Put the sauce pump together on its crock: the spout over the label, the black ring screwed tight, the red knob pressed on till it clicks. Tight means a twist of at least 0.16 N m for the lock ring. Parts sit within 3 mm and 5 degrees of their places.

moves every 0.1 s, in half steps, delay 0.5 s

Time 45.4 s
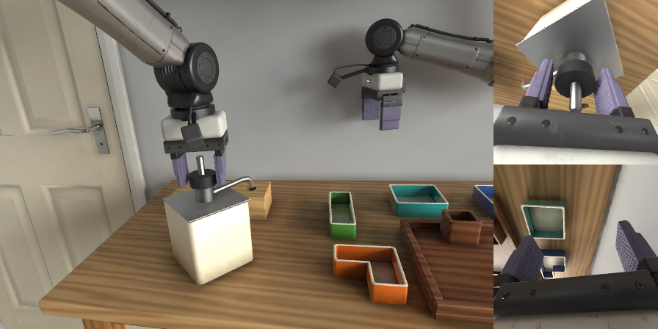C519 R576549438500600500498500600094e651520410 L481554382500600500401500489053e454458323

L500500502500398500500
L500500500500398500500
L500500500500400500500
L500500500500400500500e504510492
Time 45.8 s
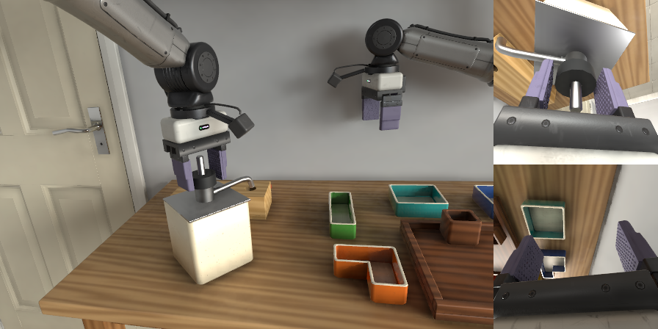C519 R576549438500600500498500600094e651520410 L481554382500600500436500423053e456460320

L500502500500398500500
L500500500500398500500
L500500498500398500500
L500500500500398502500
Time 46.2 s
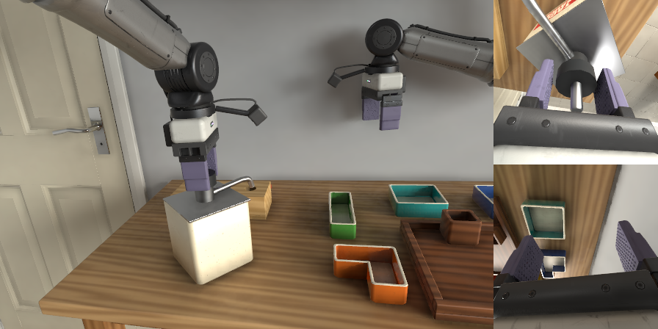C519 R576549438500600500498500600094e651520410 L481554382500600500507500400053e457464317

L500500500500398500500
L502500502500396500500e506510492
L500500500500398500500
L500500500500398500500
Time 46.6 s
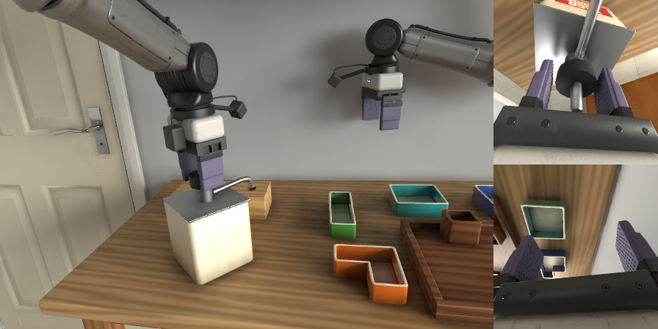C519 R576549438500600500498500600094e651521410 L481554382500600500574500433053e459467315

L500502500500398500500
L500500500500398500500
L500500500500402500500
L500500500500424500500
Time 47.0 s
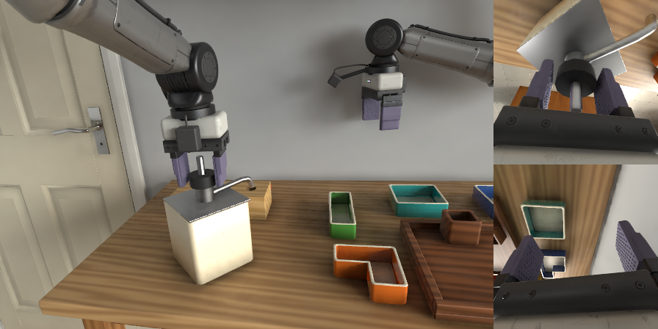C519 R576549438500600500498500600094e651520410 L481554382500600500600500503053e461469313

L502500500500450500500
L500500500500476500500
L500500500500492500500
hold
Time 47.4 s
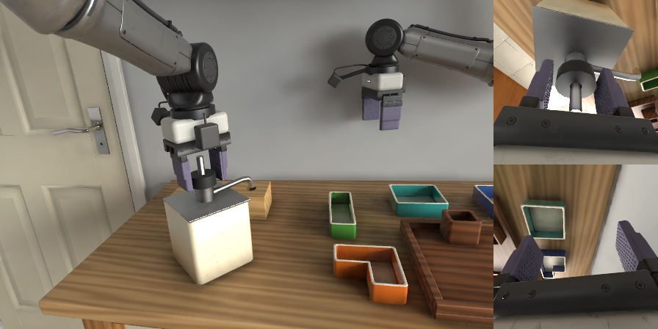C519 R576549438500600500498500600094e651520410 L481554382500600500570500571053e463473310

L500500500500500500480
hold
hold
hold
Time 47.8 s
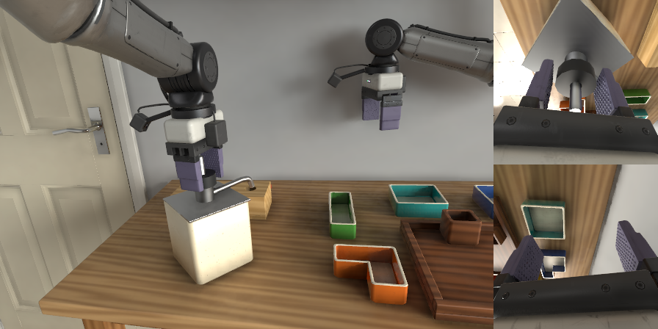C519 R576549438500600500498500600094e651520410 L481554382500600500544500590053e464474309

hold
hold
hold
hold
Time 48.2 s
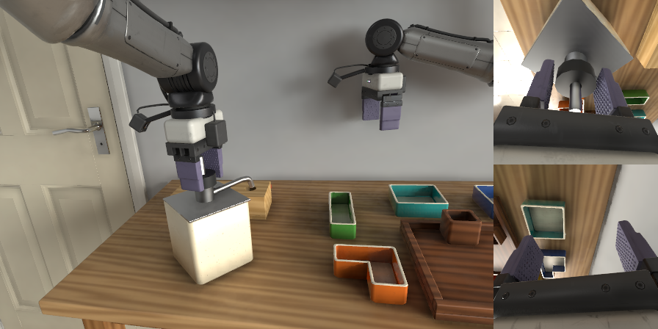C519 R576549438500600500498500600094e651520410 L482554382500600500543500590045e464474309

L500500500500528500500e494490506
L500502500500558500500
L500502500500584500500
L500502500500600500500
L500502500500608500500
L500502500500610500500
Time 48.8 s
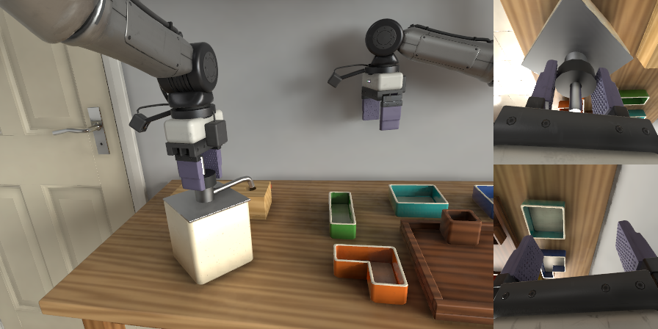C519 R576549438500600500498500600094e651520410 L482554382500600500550500586045e463473310

L500502500500610500500e487482513
L500502500500610500500
L500502500500608500500
L500502500500608500500
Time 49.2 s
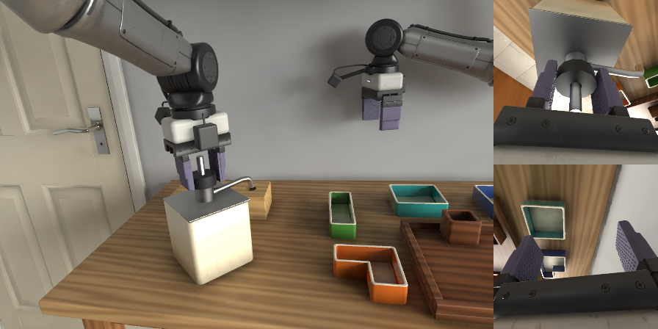C519 R576549438500600500498500600094e651520410 L481554382500600500594500533045e462471312

L500502500500610500500
L500502500500610500500
L500502500500610500500e489480517
L500502500500610500500
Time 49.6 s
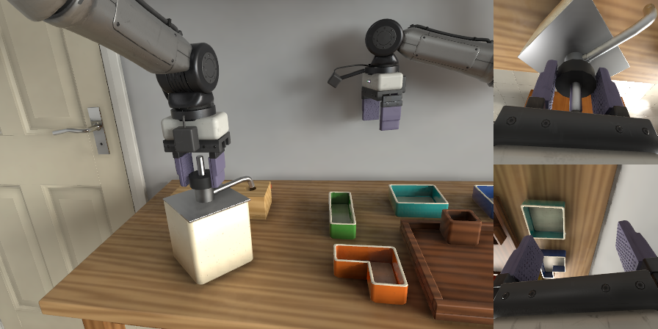C519 R576549438500600500498500600094e651520410 L481554382500600500589500454045e459467314

L500502500500610500500
L500502500500608500500
L500502500500608500500
L500502500500610500500
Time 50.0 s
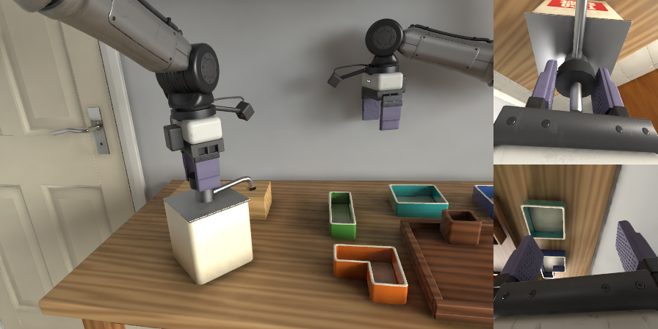C519 R576549438500600500498500600094e651520410 L481554382500600500527500404045e457464317

L500502500500610500500
L500502500500610500500
L500502500500610500500e493482522
L500502500500606500500
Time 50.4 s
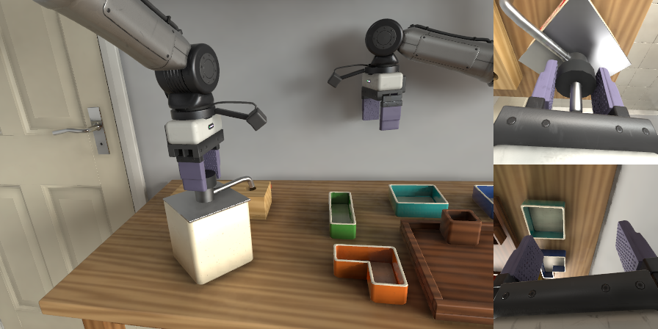C519 R576549438500600500498500600094e651520410 L481554382500600500448500415045e456461320

L500502500500586500500
L500502500500562500514
L500502500500534500508
hold
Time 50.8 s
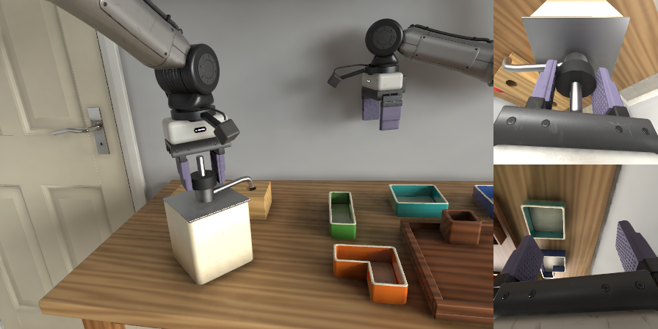C519 R576549438500600500498500600094e651520410 L481554382500600500402500480045e454457324

hold
L500500500500496500500
L500498500500474500500
L500498500500448500500
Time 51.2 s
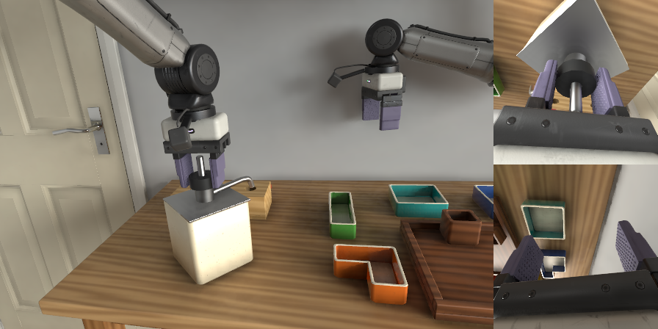C519 R576549438500600500498500600094e651520410 L481554382500600500404500528047e453455326

L500498500500424500500
L500500500500408500500
L500500500500400500500
L500500500500398500500e505512488
